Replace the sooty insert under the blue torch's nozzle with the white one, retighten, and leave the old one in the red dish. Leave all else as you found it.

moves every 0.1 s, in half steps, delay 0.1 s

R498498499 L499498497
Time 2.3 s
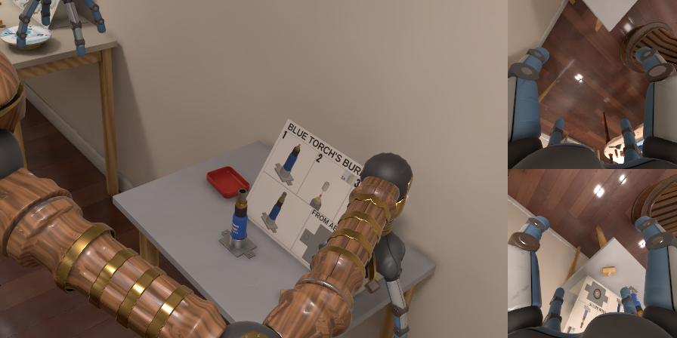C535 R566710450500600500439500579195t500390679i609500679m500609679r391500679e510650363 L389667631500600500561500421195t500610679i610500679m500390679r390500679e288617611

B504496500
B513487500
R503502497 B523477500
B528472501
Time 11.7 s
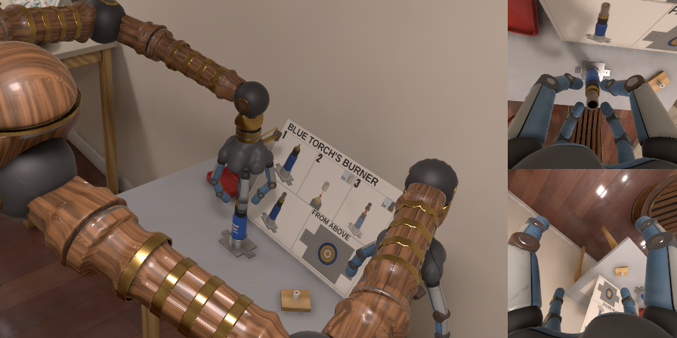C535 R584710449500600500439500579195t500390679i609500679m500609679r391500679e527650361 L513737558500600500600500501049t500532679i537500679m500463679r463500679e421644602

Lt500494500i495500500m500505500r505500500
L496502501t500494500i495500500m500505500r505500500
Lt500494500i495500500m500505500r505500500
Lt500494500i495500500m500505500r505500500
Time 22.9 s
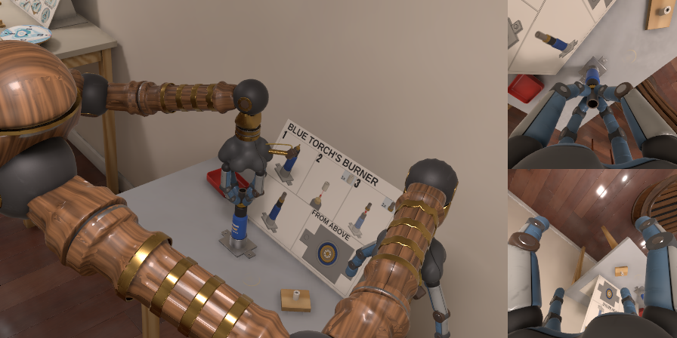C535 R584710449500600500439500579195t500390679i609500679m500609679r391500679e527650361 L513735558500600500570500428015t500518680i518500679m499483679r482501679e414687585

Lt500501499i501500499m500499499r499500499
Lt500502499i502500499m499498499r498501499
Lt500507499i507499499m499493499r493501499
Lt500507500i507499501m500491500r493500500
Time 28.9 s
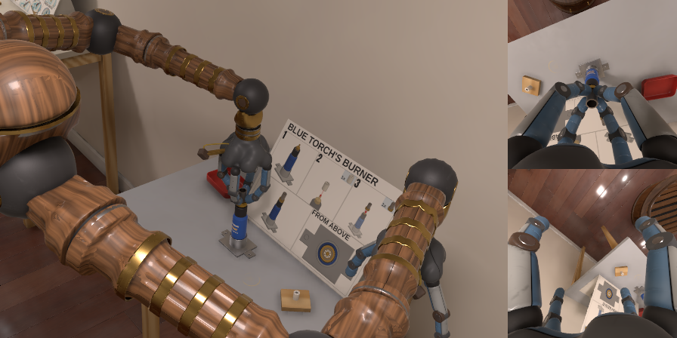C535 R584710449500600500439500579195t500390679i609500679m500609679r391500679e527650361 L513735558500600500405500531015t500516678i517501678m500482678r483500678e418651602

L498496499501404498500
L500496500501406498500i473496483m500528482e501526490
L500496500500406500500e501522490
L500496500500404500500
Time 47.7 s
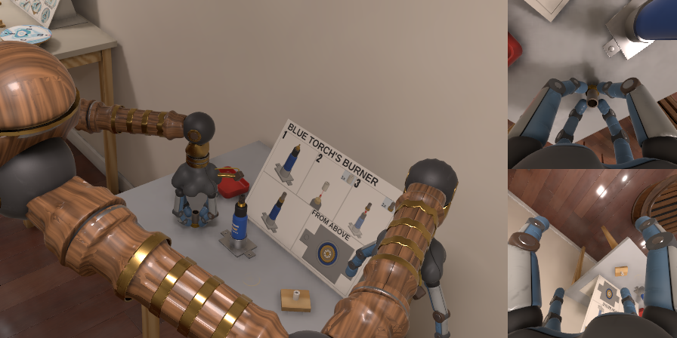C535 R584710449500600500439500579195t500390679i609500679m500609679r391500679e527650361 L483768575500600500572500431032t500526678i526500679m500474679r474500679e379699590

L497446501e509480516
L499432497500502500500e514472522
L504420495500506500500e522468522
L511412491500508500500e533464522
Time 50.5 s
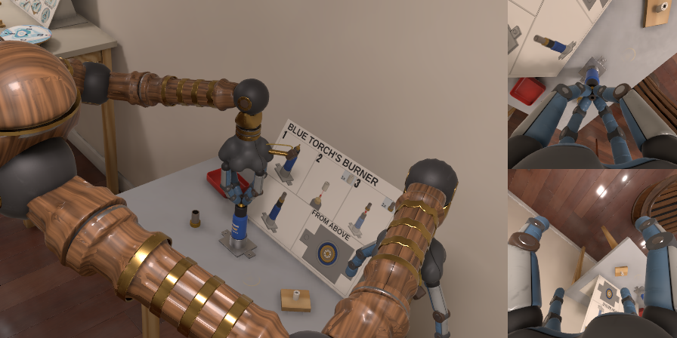C535 R584710449500600500439500579195t500390679i609500679m500609679r391500679e527650361 L513735558500600500559500419012t500515680i516500680m500484681r484500680e415680590

Lt500493495i490500494m500512493r511500493
Lt500489492i483500489m500520488r518500488
Lt500486492i480500487m500522486r521500487
Lt500487493r520499488
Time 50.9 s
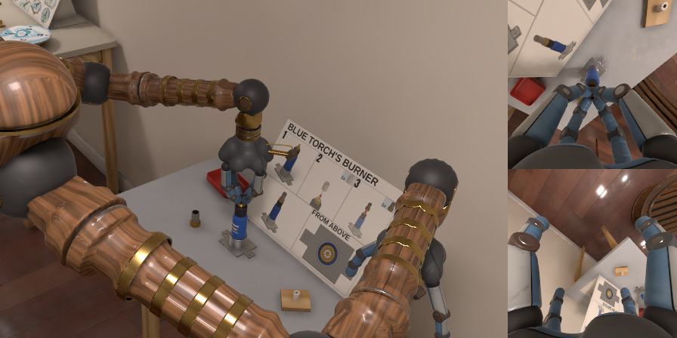C535 R584710449500600500439500579195t500390679i609500679m500609679r391500679e527650361 L513735558500600500559500419008t500514678i514499679m499485679r486501679e415680590

L496492501t500488493i482501489m502521488e508488503
L496482501m503520488
L497472501i483502489
L498464499
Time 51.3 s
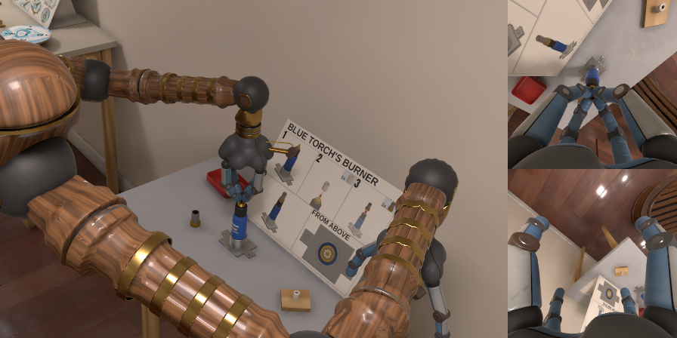C535 R584710449500600500439500579195t500390679i609500679m500609679r391500679e527650361 L513732558500600500559500419008t500513678i513499678m498486679r486501679e415678591

L496456511500506500500
L492452529500512500500r520497488
L489460558500518500500e490466528
L486474584500522500500e480466533
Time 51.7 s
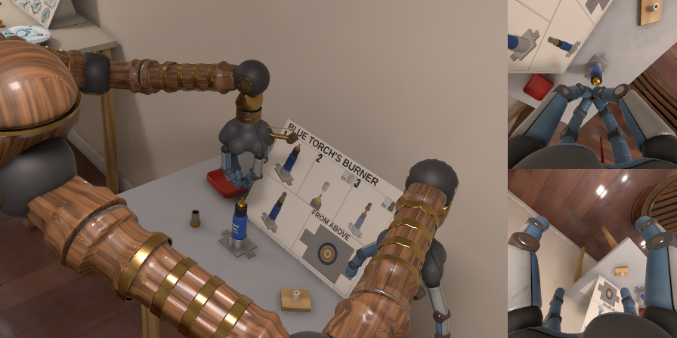C535 R584710448500600500439500579195t500390679i609500679m500609679r391500679e527650361 L513723562501600500554500416008t500513678i514499678m499486679r486501679e415675593

L483492600499522502500e473474531
L482506604499522502500e472480526
L483518602500524500500e473484525
L483524600501524498500e474488521
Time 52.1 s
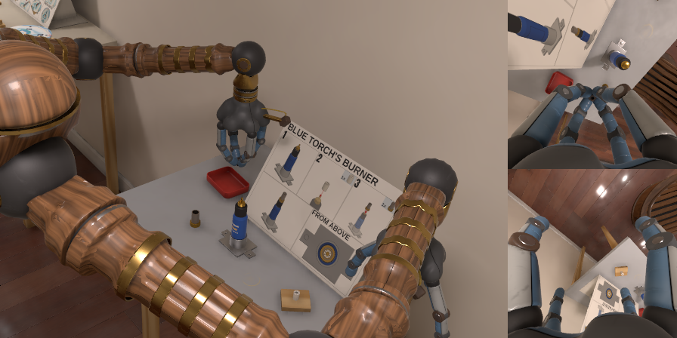C535 R584710449500600500439500579195t500390679i609500679m500609679r391500679e527650361 L510724586500600500536500407008t500513678i514499678m499486679r486501679e407668602

L483530595500524500500i483503489m503521487r520496488e478492514
L483538594500524500500e484494509
L484548592501524498500e487496508
L485554588503522499500
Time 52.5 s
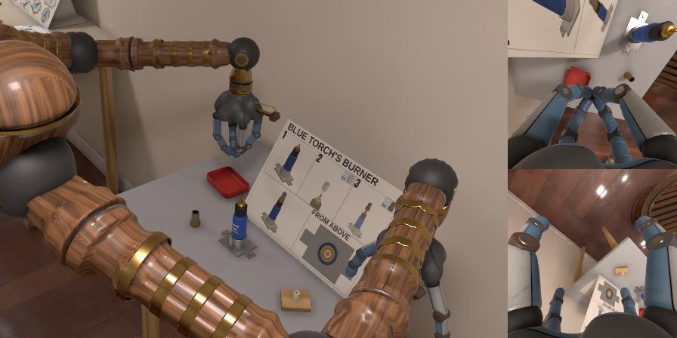C535 R584710449500600500439500579195t500390679i609500679m500609679r391500679e527650361 L507732607500600499518499402008t500513678i514500678m499486679r486500679e402667605

L487564578503522499500
L488572568501524498500
L489574551501522498500
L491568533503518499500e513512487
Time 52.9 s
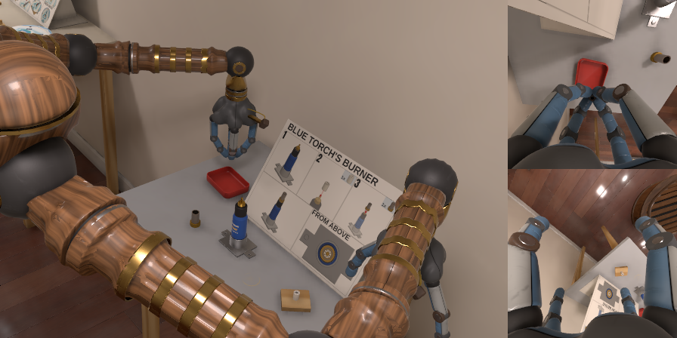C535 R584710449500600500439500579195t500390679i609500679m500609679r391500679e527650361 L505748623500600499500499400008t500513678i514500678m499486679r486500679e402670604

L495554515503514499500e512508489
L496538505503508499500
L498522499503504499500i483503490m503520488r519496488
Lt499492496i488503494m503515492r514496492
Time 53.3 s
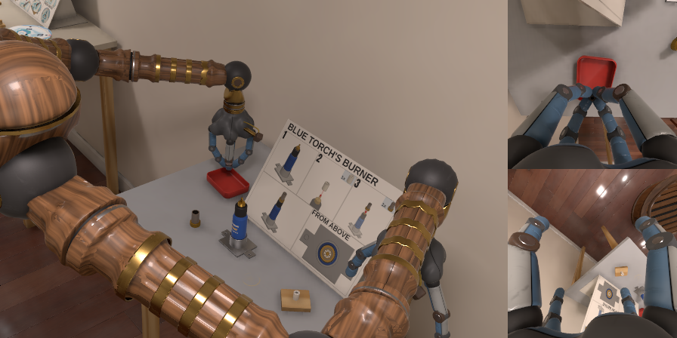C535 R584710449500600500439500579195t500390679i609500679m500609679r391500679e527650361 L504757625500600500493500400008t500513678i514500678m499486679r486500679e403671602

hold
Li487503493m503515491
Li487502492m502515491
L497504497500504500500
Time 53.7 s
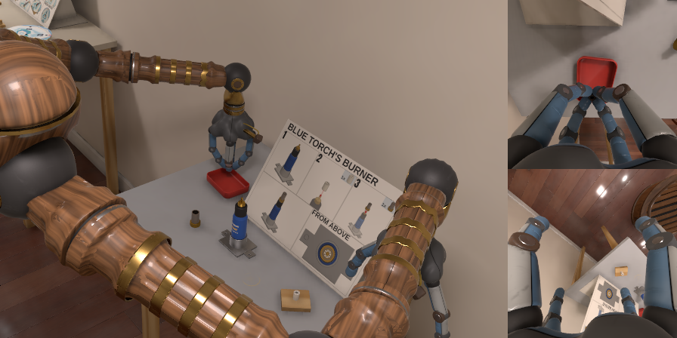C535 R584710449500600500439500579195t500390679i609500679m500609679r391500679e527650361 L504757625500600500493500400009t500514679i515501679m501486679r486499679e403672602

L496512492500508500500
L495516490500512500500
L496518492501512498500
L497524497501508498500t500491495i487500493m500515492
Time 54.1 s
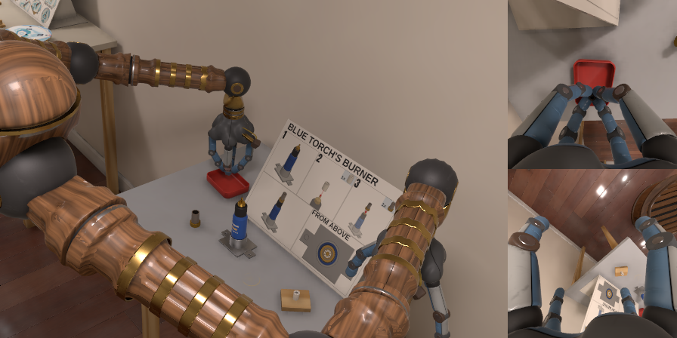C535 R584710449500600500439500579195t500390679i609500679m500609679r391500679e527650361 L504760623500600500486500401009t500514679i515501679m501486679r486499679e403673601

L496536499
L496538499
L496532501r513498492
L497520501500500500500
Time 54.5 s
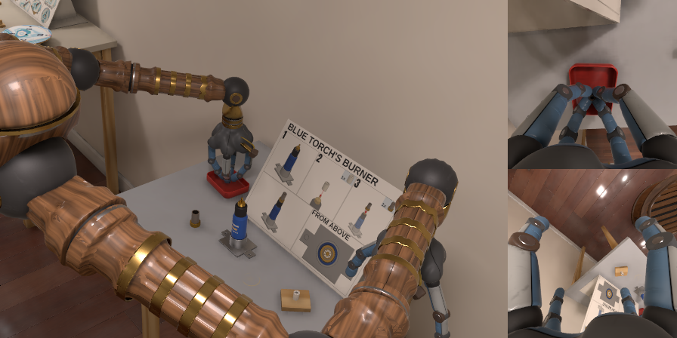C535 R584710449500600500439500579195t500390679i609500679m500609679r391500679e527650361 L504768623500600500484500401009t500514679i515500679m500485679r486499679e404677599

L497510501t500492495i488501493m500514492r512499493
L496504499t500496498i494500497m500506497r505499497
L496502499t500501500i501500500m501500500r500500501
Lt500501500m500499500r499500500
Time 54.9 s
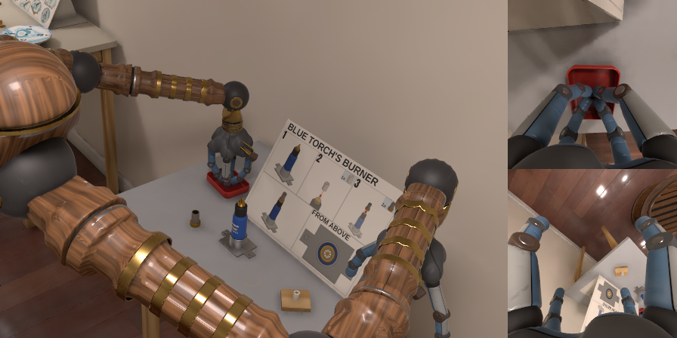C535 R584710449500600500439500579195t500390679i609500679m500609679r391500679e527650361 L504770623500600500484500401010t500515679i515500679m500485680r485499679e404677598

Lt500502500i502500500m500498500r499500500
Lt500502500i502500500r498500499
Lt500504500i504500500m500496500r496500500
Lt500504500i504500500m500495500r495500500
Lm500497499r497500500
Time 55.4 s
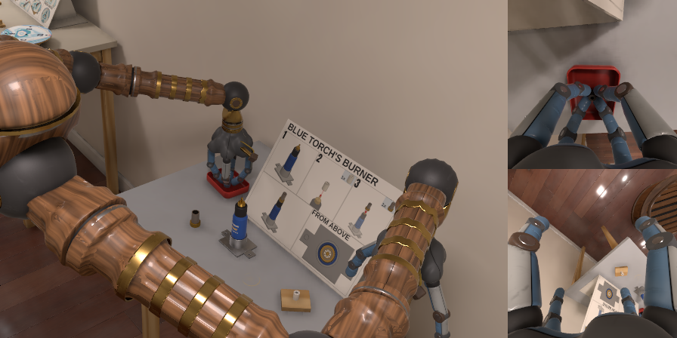C535 R584710449500600500439500579195t500390679i609500679m500609679r391500679e527650361 L504770623500600500484500401016t500518679i518500679m500482680r483499679e404677598

Li501500500
L496490501
L496480501e507486504
L498462499e505478510
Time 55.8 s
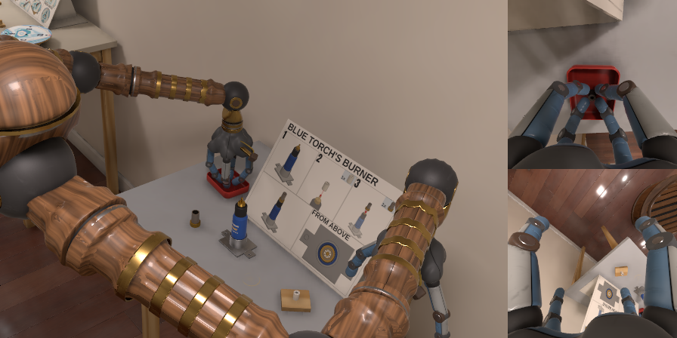C535 R584710449500600500439500579195t500390679i609500679m500609679r391500679e527650361 L504770623500600500484500401021t500521679i521500679m500479679r480499679e404677598

L498446499
L497432497
L497418495t500501500i501500500m500499500r499501500
L499408483t500507500i507500500m500494500r493501500e502464518
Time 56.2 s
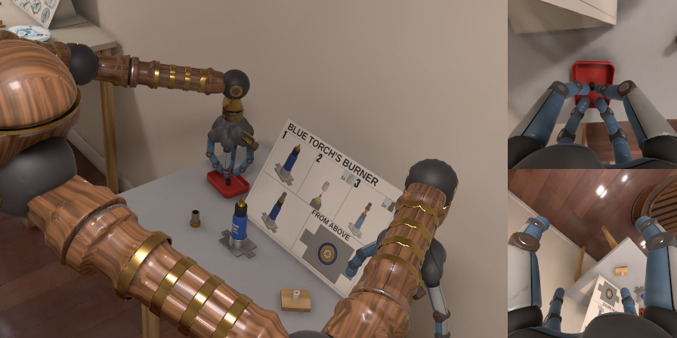C535 R584710449500600500439500579195t500390679i609500679m500609679r391500679e527650361 L504759623501600501484501401021t500521679i521500679m500479679r480499679e402673602

L502402469t500512500i512500500m500488500r488500500e504460518
L506404456t500515500i515500500m500484500r484500500e511466512
L510412440e520472504
L515426425i507500500e526478498
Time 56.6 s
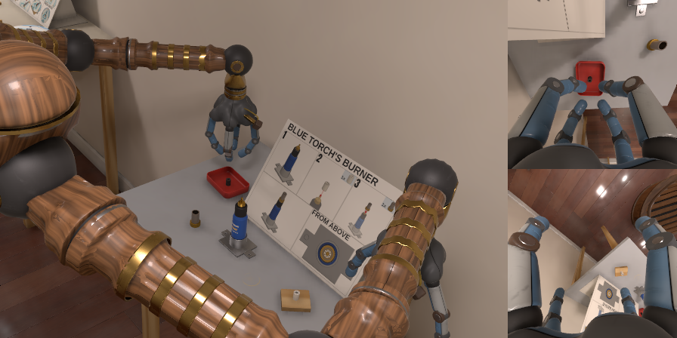C535 R584710449500600500439500579195t500390679i609500679m500609679r391500679e527650361 L505738617501600501484501401044t500532679i531500679m500469678r469500679e400666606

L519440413e534484493
L521452406e539490486
L522462404e544492481
L526474399e548498476
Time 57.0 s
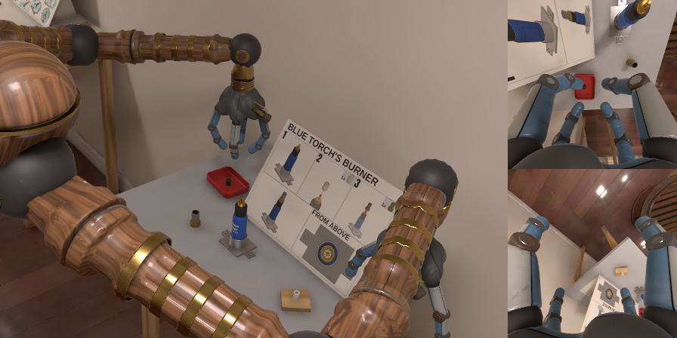C535 R584710449500600500439500579195t500390679i609500679m500609679r391500679e527650361 L510725598501600501484501401056t500538679i538500679m500462679r462500679e405662606

L528484398e552502471
L530492398e556502466
L532498399e557504462
L534506400e558506458
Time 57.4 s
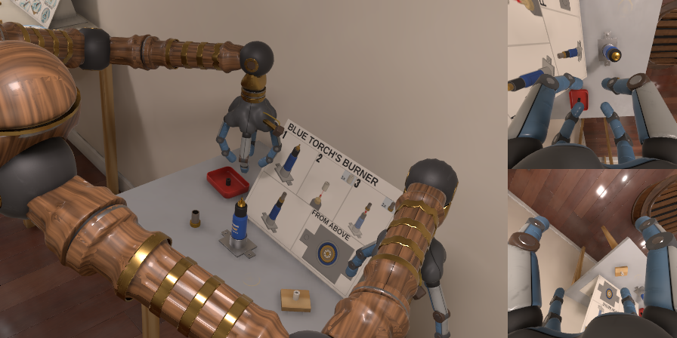C535 R584710449500600500439500579195t500390679i609500679m500609679r391500679e527650361 L516721576500600501484501401056t500538679i538500679m500462679r462500679e415662600

L537510403e560506453
L540516406e560506448
L542520407e561504445
L541526408e560506440
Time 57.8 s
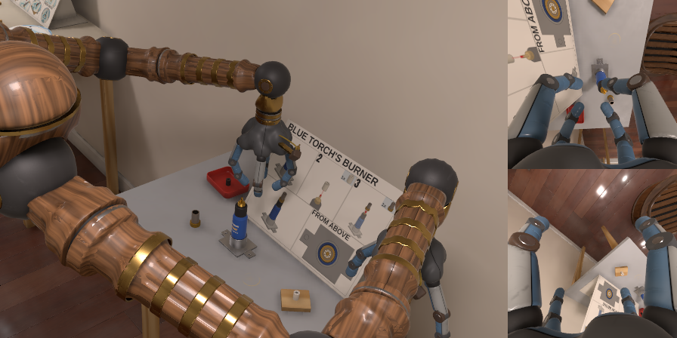C535 R584710449500600500439500579195t500390679i609500679m500609679r391500679e527650361 L526724552500600501484500401056t500538679i538500679m500462679r462500679e430664587

L543532411e557508437
L543538411e556508432
L544542413e554508427
L542548419e548510425
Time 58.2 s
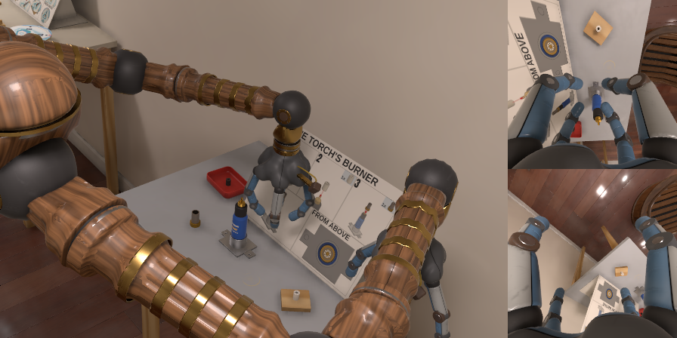C535 R584710449500600500439500579195t500390679i609500679m500609679r391500679e527650361 L535731534499600500484500401056t500538679i538500679m500462679r462500679e440665577

L539554422e545512422
L537562428e539514422
L532570435e532516422
L523570451e525518430
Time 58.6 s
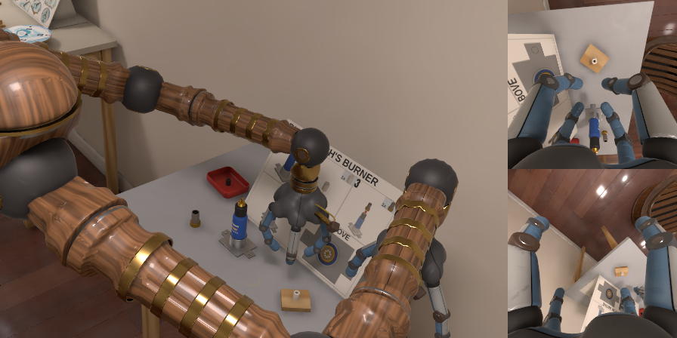C535 R584710449500600500439500579195t500390679i609500679m500609679r391500679e527650361 L546745515499600500484500401056t500538679i538500679m500462679r462500679e451668556

L513562468e513518448
L504548487e507514466
L499532497
L496516501
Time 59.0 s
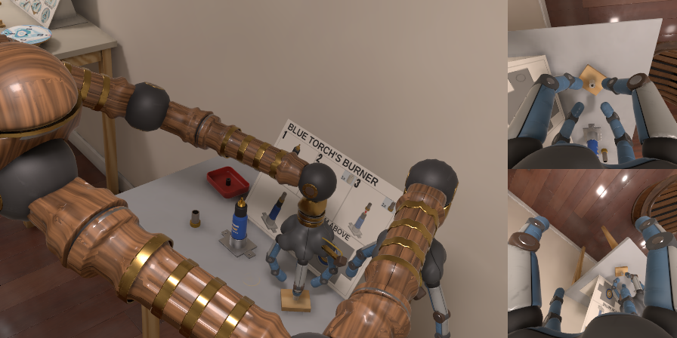C535 R584710448500600500439500579195t500390679i609500679m500609679r391500679e527650361 L549757509499600501484500401056t500538679i538500679m500462679r462500679e453671549

hold
hold
L498508499t500499500m500501500r501500500
L497518497t500495500i496500500m500505500r505500500
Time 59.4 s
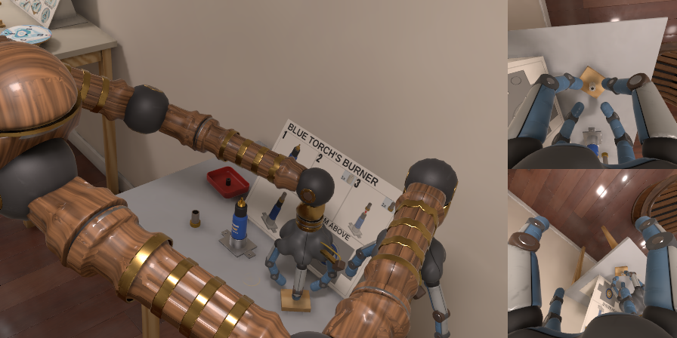C535 R584710449500600500439500579195t500390679i609500679m500609679r391500679e527650361 L549759509500600500484500401056t500538679i538500679m500462679r462500679e453672549

L497524497t500495500
L497522501t500495500i496500500m500505500r505500500
L497520503t500495500i495500500m500505500r505500500
L496516501t500495500m500505500r505500500
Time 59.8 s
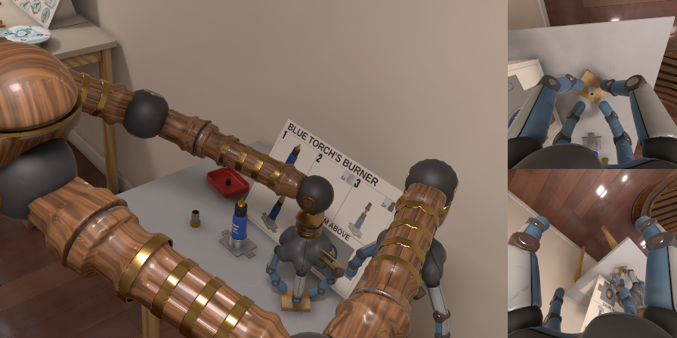C535 R584710448500600500439500579195t500390679i609500679m500609679r391500679e527650361 L549765508500600500484500401045t500532679i534500679m500467679r467500679e453674546

L496512501t500495500i495500500m500505500r505500500
L496506499t500495500i495500500m500505500r505500500
L496502499t500495500i495500500m500505500r505500500
Lt500495500i495500500m500505500r505500500
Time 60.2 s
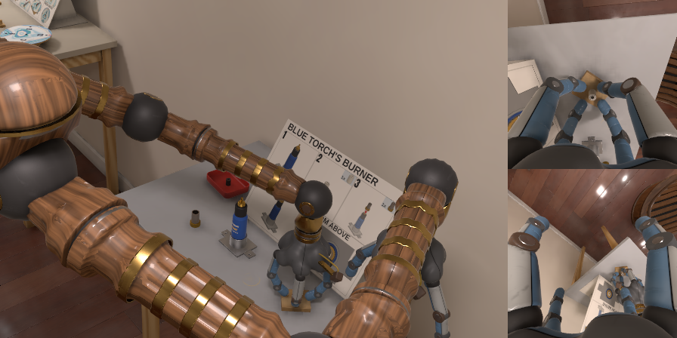C535 R584710449500600500439500579195t500390679i609500679m500609679r391500679e527650361 L549767508500600500484500401034t500526679i529500679m500472679r473500679e453675545

Lt500495500i495500500m500505500r505500500
L497498501t500495500i495500500m500505500r506500500
Lt500495500i495500500m500506500r506500500
Lt500494500i495500500m500506500r506500500
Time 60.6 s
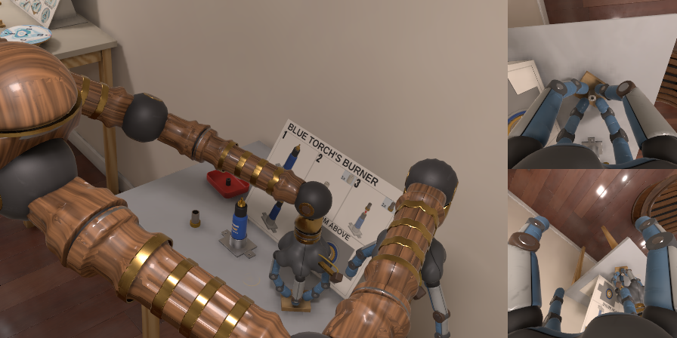C535 R584710449500600500439500579195t500390679i609500679m500609679r391500679e527650361 L549768508500600500484500401021t500519679i523500679m500478679r479500679e453675545

Lt500494500i495500500m500506500r506500500
Lt500494500i494500500m500506500r506500500
Lt500500499i494500500m500501499r502500499
Li494500499
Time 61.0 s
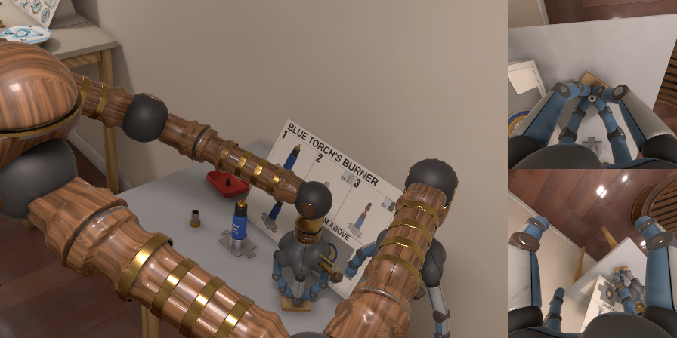C535 R584710449500600500439500579195t500390679i609500679m500609679r391500679e527650361 L549768508500600500484500401011t500514681i516500680m500483681r484500681e453675545

Lt500494498i496500498m500507497r507500497
L496492499t500489496i491500494m500514494r514500494
L496484499t500487494i487500492m500518492r518500491
L496474501i486501492m500517491
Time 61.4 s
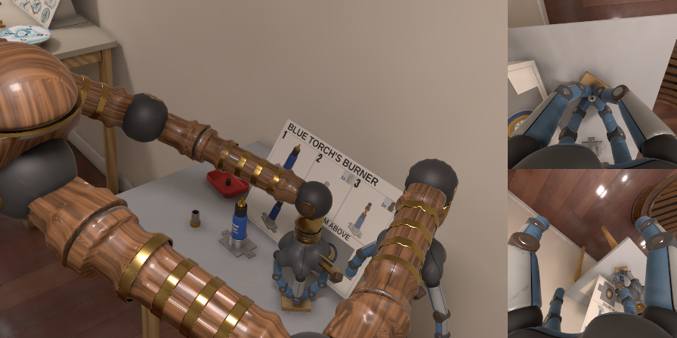C535 R584710449500600500439500579195t500390679i609500679m500609679r391500679e527650361 L549767508500600500484500401009t500513680i514499679m500484680r485500680e453675545

L495466503500498500500
L494454504500492500500m500517490r516499490e504480512
L490444509500484500500e501478522
L480432523500476500500t500488493i486501492m500518490r517499490e494482538
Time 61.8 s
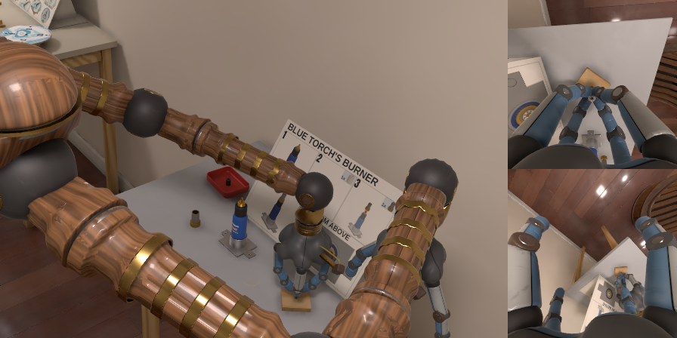C535 R584710449500600500439500579195t500390679i609500679m500609679r391500679e527650361 L549759509501600500488501401008t500512680i514500679m500485680r486501680e452672551

L468424538499470502500t500487493i484501491m500520489r519499489
L461424552497468501500t500486492i482501489m500521487r521499488
L455430559497468501500t500485491i481501488m500522486r522499487
L451438564499468502500e466494558
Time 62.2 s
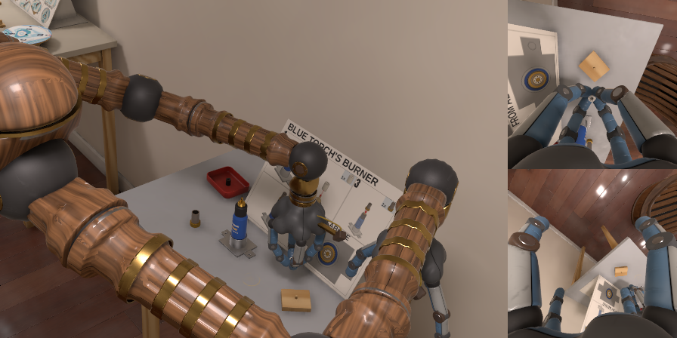C535 R584710449500600500439500579195t500390679i609500679m500609679r391500679e527650361 L542743518501600500511500401008t500512680i514500679m500485680r486500680e445671565

L448444567501466503500m500522487r522498487e464494556
L447450571501466503500e459500552
L444456572499468502500e456504550
L443462576499468502500e452506549
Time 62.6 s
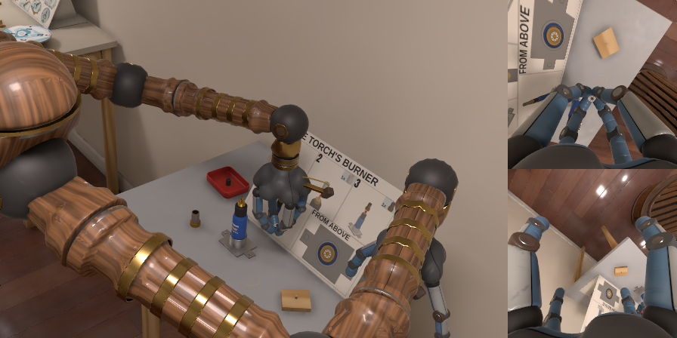C535 R584710449500600500439500579195t500390679i609500679m500609679r391500679e527650361 L531731532502600500535500406008t500512679i514500678m500485680r486500680e434672579

L440470577499466504500e451508545
L440478577499468504500e449510540
L443488576499470502500i482502489e449514533
L454506561501474503500e456518523
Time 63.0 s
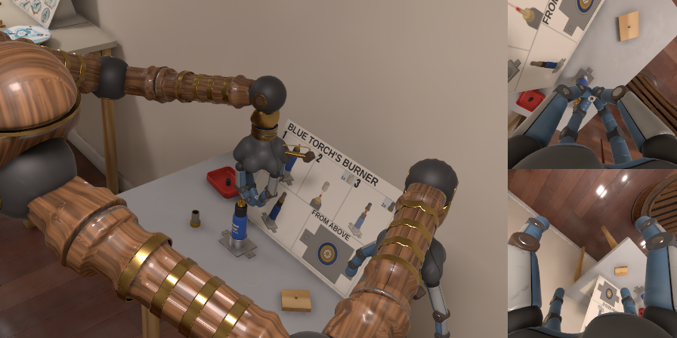C535 R584710449500600500439500579195t500390679i609500679m500609679r391500679e527650361 L519725549501600500557499418008t500512679i514500678m500485680r486500680e421675589

L466518544501480503500e471518511
L480522523499486502500e484512503
L490518509500492500500t500489494i488502493m500517491r516498491e494508498
L495510503502496501500
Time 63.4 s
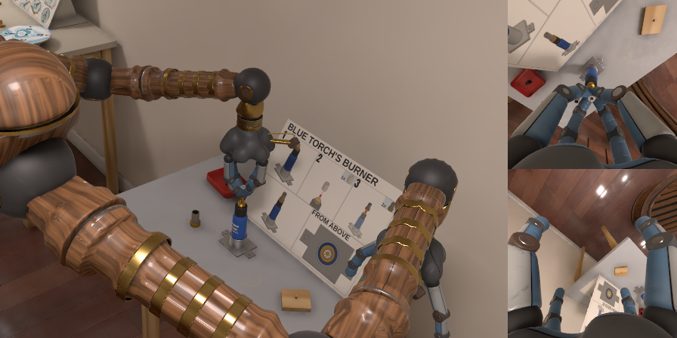C535 R584710449500600500439500579195t500390679i609500679m500609679r391500679e527650361 L513728557501600499567499426008t500512679i514500678m500485680r486500680e416678591

hold
Lm500518490
hold
hold
L497502501
